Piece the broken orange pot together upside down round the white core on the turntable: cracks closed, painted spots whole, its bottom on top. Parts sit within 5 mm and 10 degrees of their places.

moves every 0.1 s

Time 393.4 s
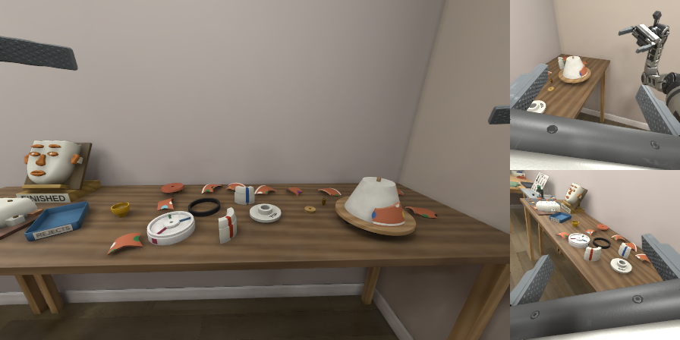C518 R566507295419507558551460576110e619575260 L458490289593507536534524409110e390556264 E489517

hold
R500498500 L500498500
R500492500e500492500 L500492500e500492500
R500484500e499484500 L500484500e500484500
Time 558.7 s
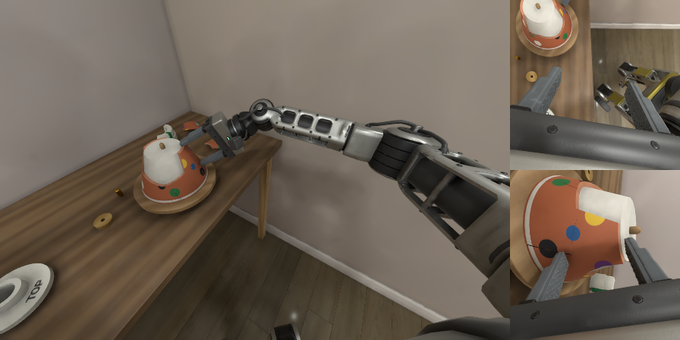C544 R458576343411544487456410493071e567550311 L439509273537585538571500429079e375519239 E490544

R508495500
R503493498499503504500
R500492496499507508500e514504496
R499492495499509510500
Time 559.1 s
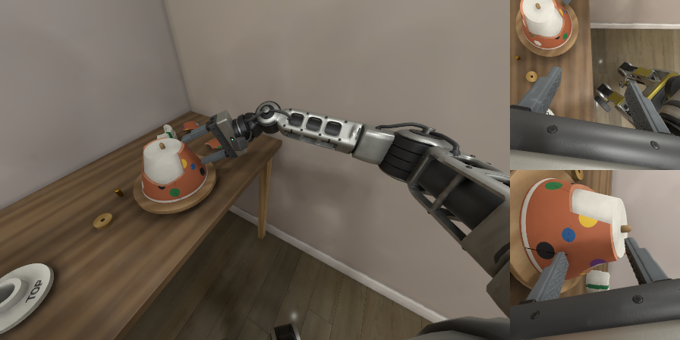C544 R460573342408537492463407496071e572551310 L439509273537585538571500429079e375519239 E490544

R499491496499509509500
R496495497500505506500
R493498499
R491500499
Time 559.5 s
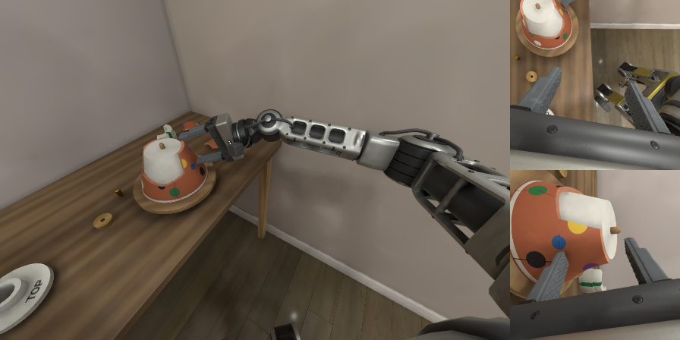C544 R458571341405530498470405499071e575553309 L439509273537585538571500429079e375519239 E490544

R492500500
R495500500
R497500500
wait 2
R501500500
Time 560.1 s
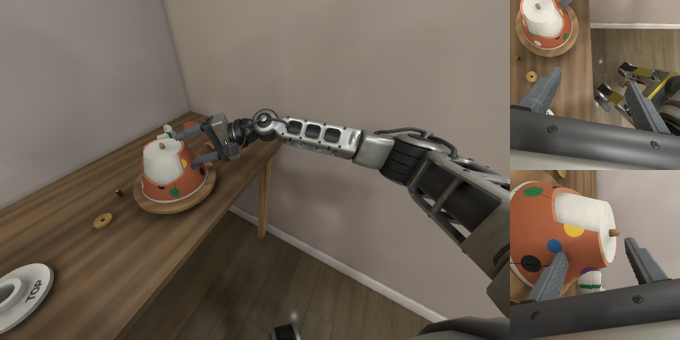C544 R456571341405531498469405499071e573553310 L439509273537585538571500429079e375519239 E490544

R504500500
R508499500
R513496500
R520489501
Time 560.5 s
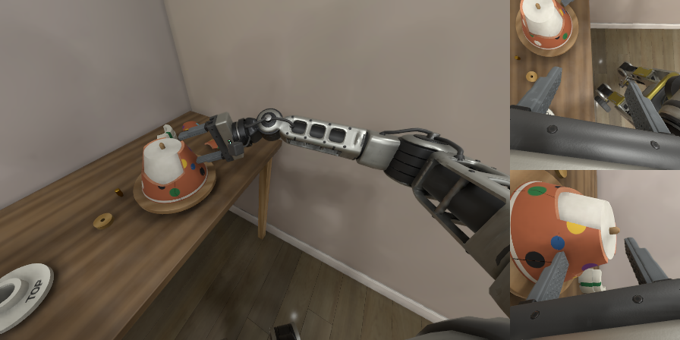C544 R459570341405531498469405499071e576553309 L439509273537585538571500429079e375519239 E490544

R524484501
R516487500
hold
R500499500
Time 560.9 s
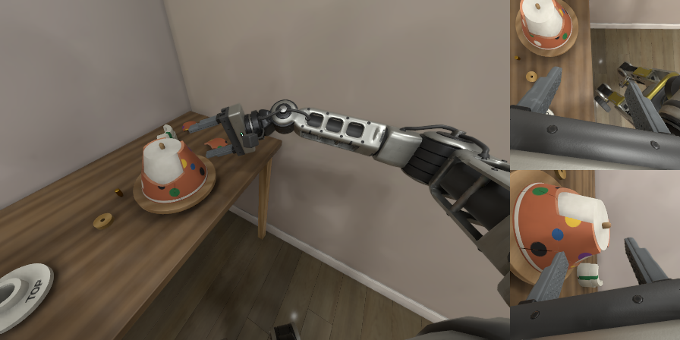C544 R466565341405531498470405499071e581550308 L439509273537585538571500429079e375519239 E490544

hold
R502499499 L499502501500499500507
R510491495500501498500 L493511506498495501500
R519482490500502496500 L486522513497490501500
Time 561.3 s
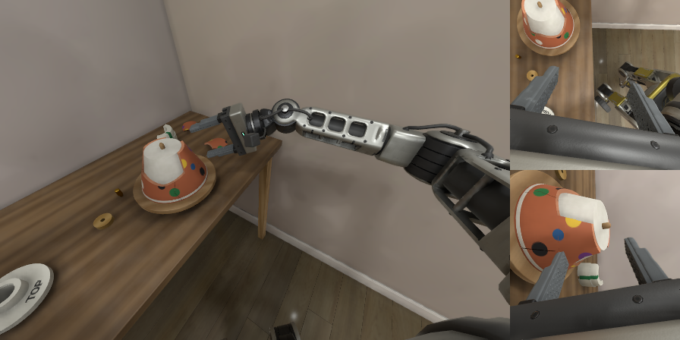C544 R467564340405532499469405499071e583549307 L437511274536585538573500432086e374520238 E490544

R528476484500502495500 L480530518496486502500
R532474480500502494500e534467487 L475535521495483503500
R535474478501503493500e534466483 L473536523495482503500
R535475477501503493500e532469480 L472536523496482502500
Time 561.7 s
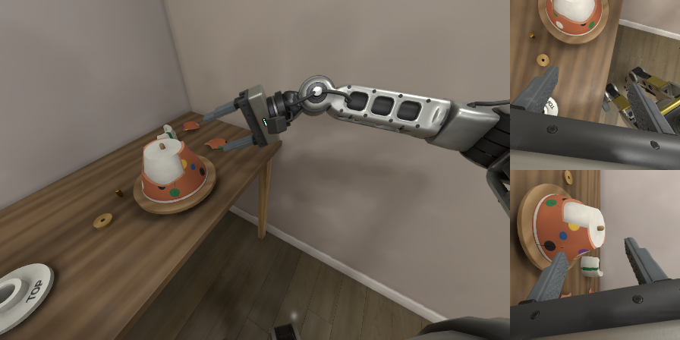C544 R481553332408540503460408500071e597535302 L427526283524589539587498451086e372526229 E490544

R536476477500502492500 L471536524496482502500
R536475477500502492500 L470536525496482502500
R536475477500502492500 L469536525496482503500
R536476476500503492500 L469535525496481503500
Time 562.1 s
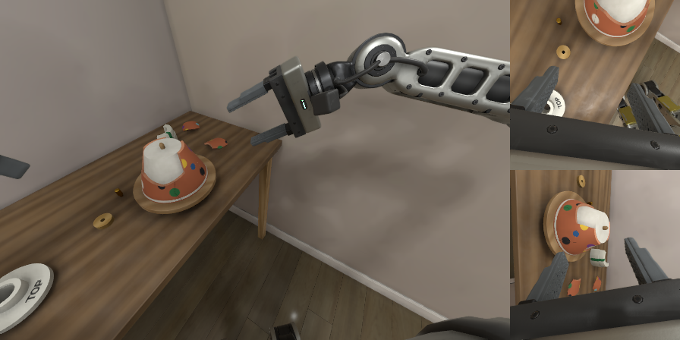C544 R496542322413550507450413501071e610526291 L415542293511592537597499475086e372529224 E490544

R536476476501503491500 L468535526496481502500
R536476477501503491500 L468535526496482502500
R537476477500503490500 L467534527497482503500
R536476477500503490500 L468533526497482503500
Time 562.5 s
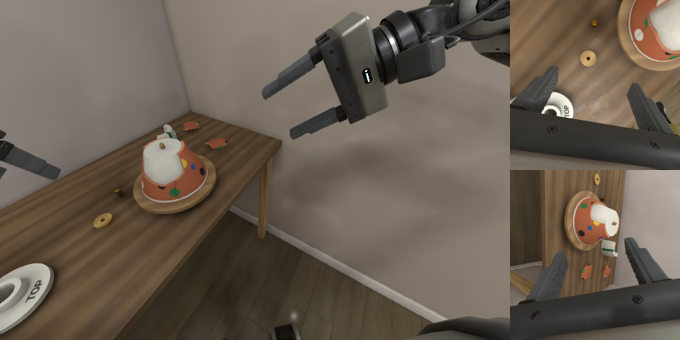C544 R512532312421561512439421503071e619522279 L401557304498594533600501503086e372533226 E490544

R530479480500502491500 L473528522497484502500
R525483484500502493500 L479521517498485501500
R522485486500502493500 L488511510501472495500
R522485486500502493500 L497503504504457488500
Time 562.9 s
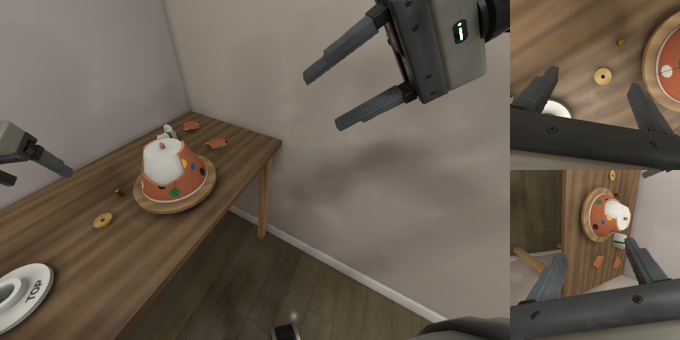C545 R524524304430569515431428506071e622520273 L392566311490595528595500533086e372536231 E490544

R526483484501502491500 L500499501506450485500
R529481482501503490500 L500500500506449485500e500498500
R531479481500504489500 L500500500505448484500
R530479482500504488500 L500499500505448484500
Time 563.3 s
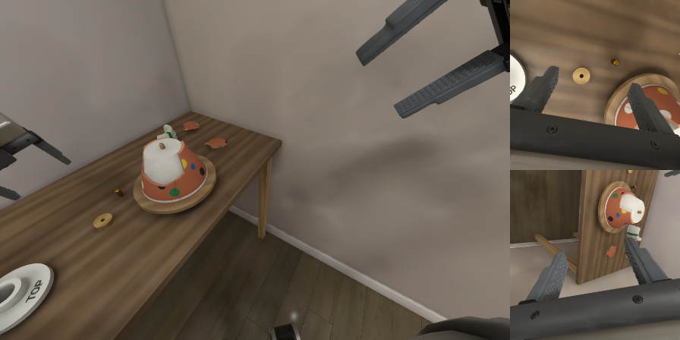C544 R536516297441578519422439508071e623518270 L391566311490595529544478587086e372536231 E490544

R525482485501503489500e498487498 L500500500505448484500
R519487488501503492500 L500500500505452486500
R511493493500502495500 L500500500503470491500
L501500500501489497500
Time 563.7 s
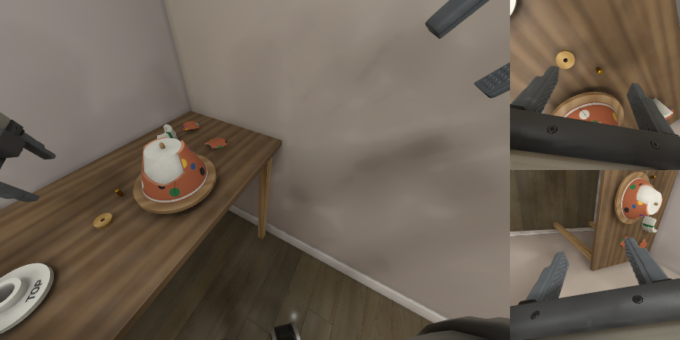C544 R545510292452585523415449511071e622514269 L391566311490595529479470593086e372536232 E490544

R500499501
hold
R500500500 B500500501
B498500506
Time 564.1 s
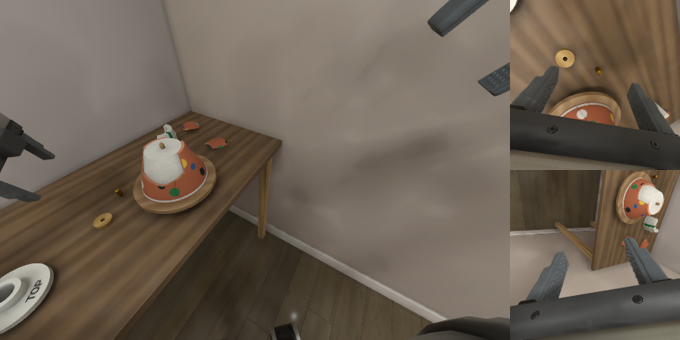C544 R545510292452585522415449511071e622513269 L392566311490595528477470593086e372536232 E490544

B495500515
B491500525
L499500499 B488500536
L499500499 B484499546
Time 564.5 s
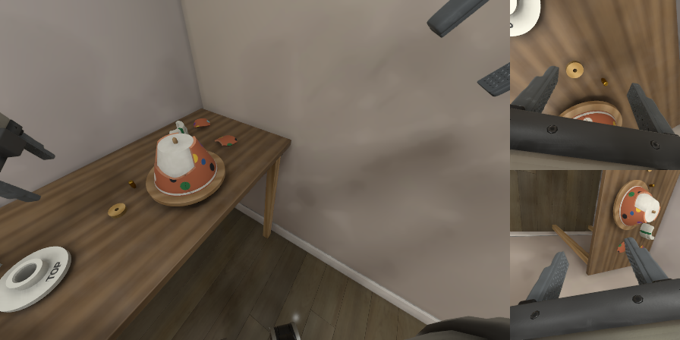C545 R545510292452585522415449511071e622513269 L391566311490595528477470593086e372536232 E490544

R499500500 L499500499 B481499554
B478499561
L499500499 B477499568
B475498573
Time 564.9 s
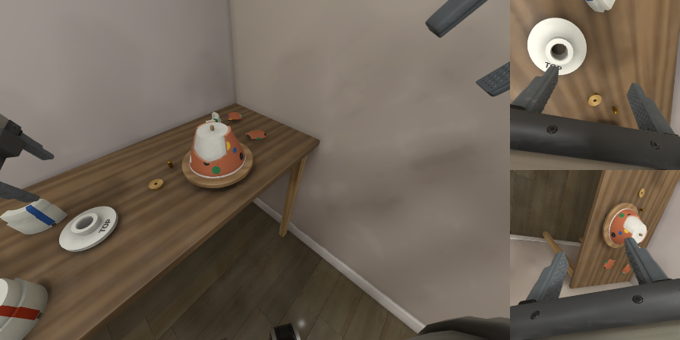C544 R545510292452585522415449511071e622513269 L391566311490595528477470593086e372536231 E490544

L500500499 B474498577
B473498579
B472498579
B473498578
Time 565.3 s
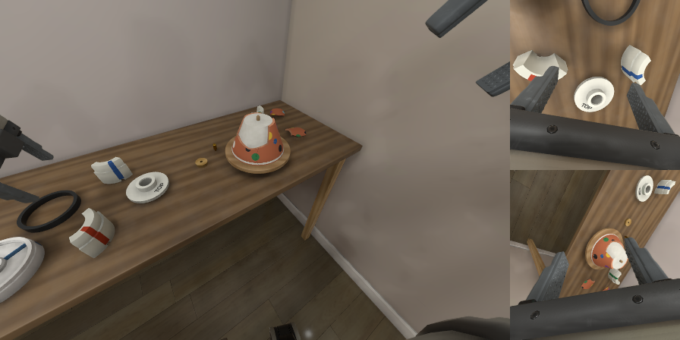C544 R545510292452585522415449511071e621513271 L391566311490595528477470593086e372536225 E490544

R500500500 B474498576
B475498573
B477498568
B479499561
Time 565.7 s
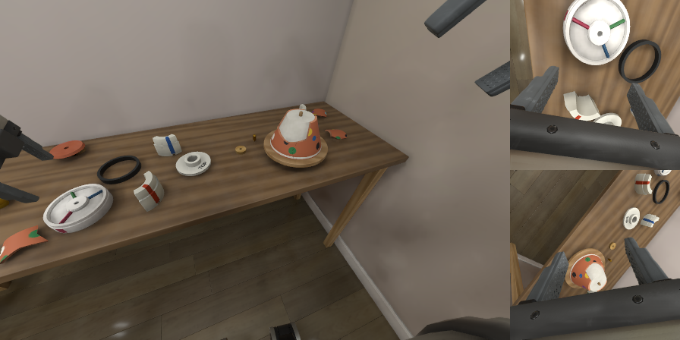C544 R545510292452585522415449511071e622513270 L391566311490595529477470593086e372536231 E490544

R501500500 B482499553
L500500501 B485499544
L501500501 B488500535
L501500501500500500500 B491500525
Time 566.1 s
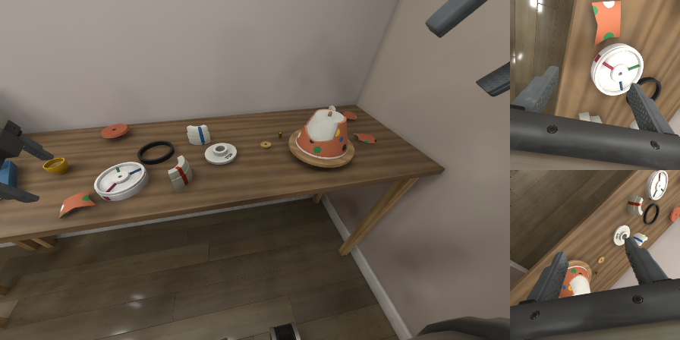C544 R545510292452585522415449511071e622513270 L391566311490595529477470593086e372536231 E490544

L500500501 B495500514
R501500500 L501500502
hold
hold
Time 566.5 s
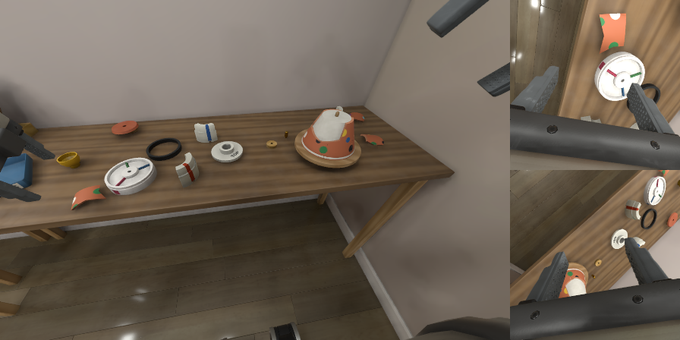C544 R545510292452585522415449511071e622513269 L391566311490595529477470593086e372536232 E490544

R500500500
hold
hold
R500500500 L492510508499495501500
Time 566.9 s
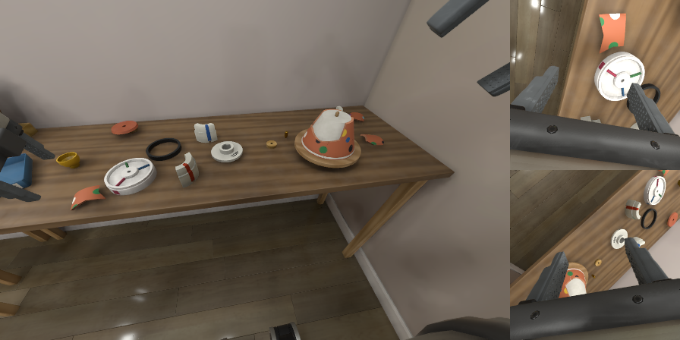C544 R545510292452585522415449511071e622513269 L391566312490595528476470592086e372536232 E490544

L482520516497489502500
L476528523496485503500
L474530525495483504500
L479528520496485504500
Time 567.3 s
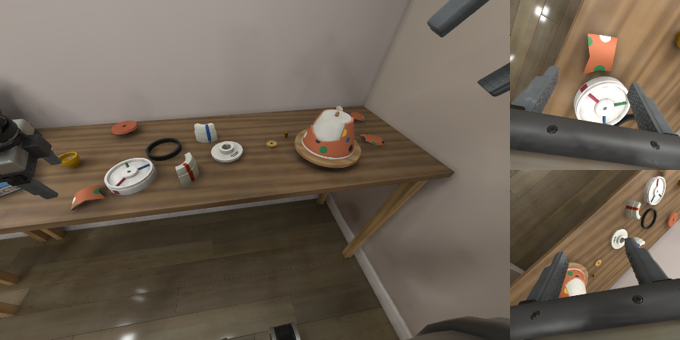C544 R545510292452585522415449511071e622513269 L381578321480596518457475587086e375541241 E490544

L485523514497488503500
L492514507499493502500
hold
hold
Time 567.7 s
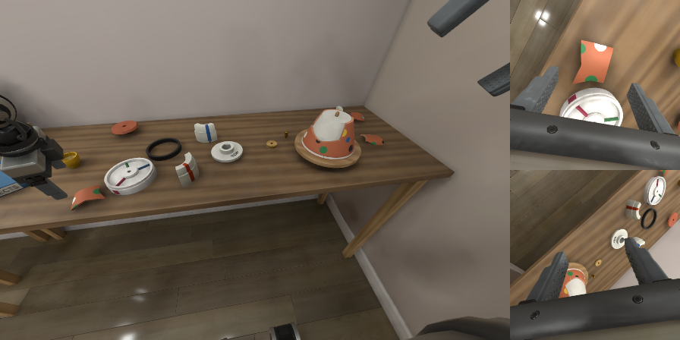C544 R545510292452585522415449511071e622513269 L378583324477596515451475583086e377543246 E490544

hold
L498509504498501497483
L496517508496501493500
L496521510494502490500
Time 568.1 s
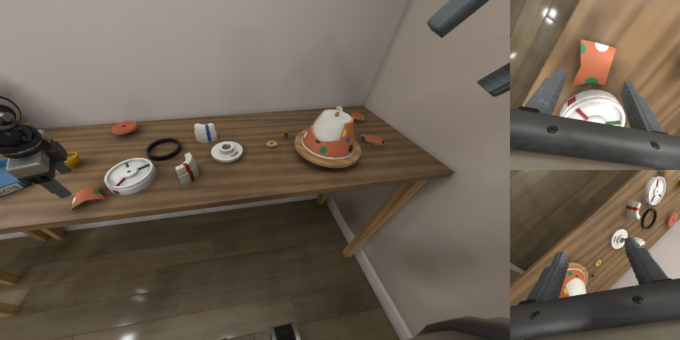C544 R545510292452585522415449511071e622513269 L377588326483598511450482585069e378544248 E490544

L495521510493502488500
L496521509492502487500
L497521507492502488500
L499521504494502490500
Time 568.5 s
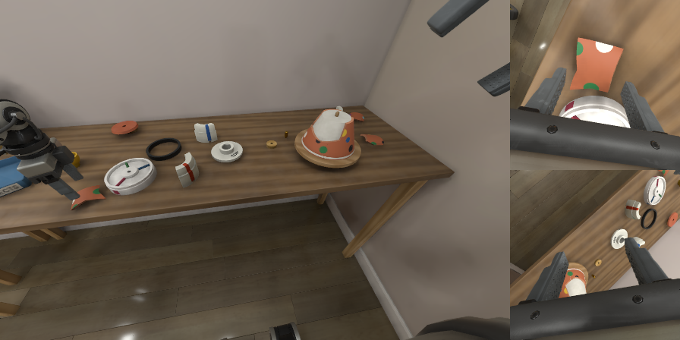C544 R545510292452585522415449511071e622513269 L376597330502600500451501587069e383547257 E490544

L500520501496501493500
L500517500498500496500
L501513500
L501508500
